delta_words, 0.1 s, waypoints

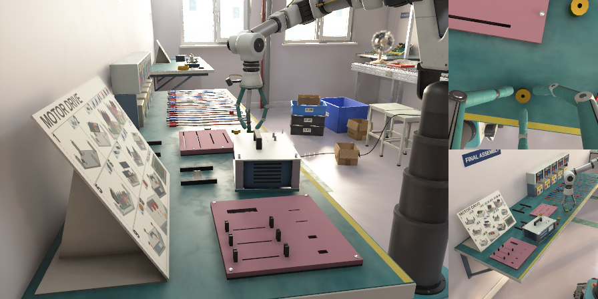R 92 337 1255, 0 100 0, 22 0 97, 37, tips 0 -25 199, 21 12 199, -22 12 199. Base. Camera 361, 0 32 95, 100 1 0

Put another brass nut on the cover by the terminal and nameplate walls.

R left 1 down 9 cw 1 open 1t500501500i500500500m500500500 B500500500
